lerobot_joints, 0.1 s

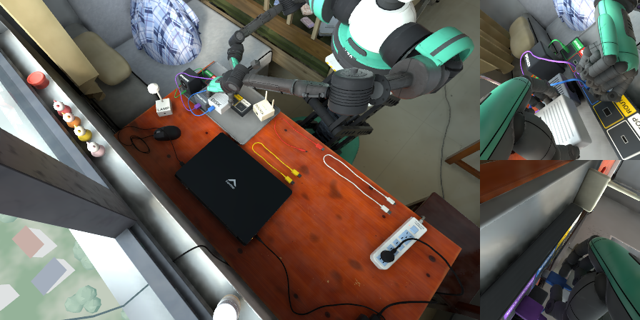R joints -3 54 0 112 106 -42 -148, 511 -240 59, 91 23 -34, -30 94 -18, 5, tips 20 32 107, 18 59 107, 6 45 63, -10 43 55, -22 42 51. L joints 112 -2 -118 66 -54 35 159, 539 -175 103, 2 2 -100, -27 96 1, 69, tips 15 -10 124, 21 -93 125, 4 -94 125, -12 -94 121, -28 -89 109. Torso joints 212. Base. Camera 758 409 878, -17 -37 -91, -88 48 -3
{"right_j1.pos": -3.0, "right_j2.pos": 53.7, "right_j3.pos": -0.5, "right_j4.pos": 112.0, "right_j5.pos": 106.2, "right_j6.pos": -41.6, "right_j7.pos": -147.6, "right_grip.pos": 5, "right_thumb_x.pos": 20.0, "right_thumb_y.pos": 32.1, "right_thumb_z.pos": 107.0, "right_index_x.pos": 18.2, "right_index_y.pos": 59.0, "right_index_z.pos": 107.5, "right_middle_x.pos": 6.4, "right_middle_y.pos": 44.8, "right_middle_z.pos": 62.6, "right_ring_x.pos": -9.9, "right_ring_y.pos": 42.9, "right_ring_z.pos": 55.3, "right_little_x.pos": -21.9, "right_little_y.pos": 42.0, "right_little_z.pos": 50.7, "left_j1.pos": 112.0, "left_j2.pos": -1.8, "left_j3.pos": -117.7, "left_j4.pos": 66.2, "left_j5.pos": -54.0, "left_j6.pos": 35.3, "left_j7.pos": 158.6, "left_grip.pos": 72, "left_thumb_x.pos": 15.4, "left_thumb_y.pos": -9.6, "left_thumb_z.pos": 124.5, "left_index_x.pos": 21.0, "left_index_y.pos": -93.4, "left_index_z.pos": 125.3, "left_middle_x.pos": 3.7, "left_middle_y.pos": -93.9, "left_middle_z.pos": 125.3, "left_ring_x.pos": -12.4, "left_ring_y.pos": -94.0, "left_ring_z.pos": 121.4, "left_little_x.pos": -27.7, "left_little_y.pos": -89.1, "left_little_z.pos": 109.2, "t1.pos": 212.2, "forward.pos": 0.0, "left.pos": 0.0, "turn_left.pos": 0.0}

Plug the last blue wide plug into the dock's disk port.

{"right_j1.pos": -3.8, "right_j2.pos": 51.5, "right_j3.pos": 0.5, "right_j4.pos": 111.6, "right_j5.pos": 107.5, "right_j6.pos": -42.2, "right_j7.pos": -152.2, "right_grip.pos": 0, "right_thumb_x.pos": 20.3, "right_thumb_y.pos": 39.3, "right_thumb_z.pos": 103.9, "right_index_x.pos": 19.3, "right_index_y.pos": 51.9, "right_index_z.pos": 104.1, "right_middle_x.pos": 6.4, "right_middle_y.pos": 44.5, "right_middle_z.pos": 63.2, "right_ring_x.pos": -10.2, "right_ring_y.pos": 43.1, "right_ring_z.pos": 55.5, "right_little_x.pos": -21.5, "right_little_y.pos": 42.1, "right_little_z.pos": 50.8, "left_j1.pos": 112.1, "left_j2.pos": -1.7, "left_j3.pos": -117.7, "left_j4.pos": 66.4, "left_j5.pos": -54.0, "left_j6.pos": 35.3, "left_j7.pos": 158.7, "left_grip.pos": 56, "left_thumb_x.pos": 19.1, "left_thumb_y.pos": -68.6, "left_thumb_z.pos": 100.5, "left_index_x.pos": 20.4, "left_index_y.pos": -56.9, "left_index_z.pos": 121.5, "left_middle_x.pos": 4.5, "left_middle_y.pos": -73.7, "left_middle_z.pos": 123.2, "left_ring_x.pos": -12.5, "left_ring_y.pos": -84.8, "left_ring_z.pos": 121.7, "left_little_x.pos": -27.7, "left_little_y.pos": -88.9, "left_little_z.pos": 109.3, "t1.pos": 212.3, "forward.pos": -0.1, "left.pos": 0.1, "turn_left.pos": 0.0}
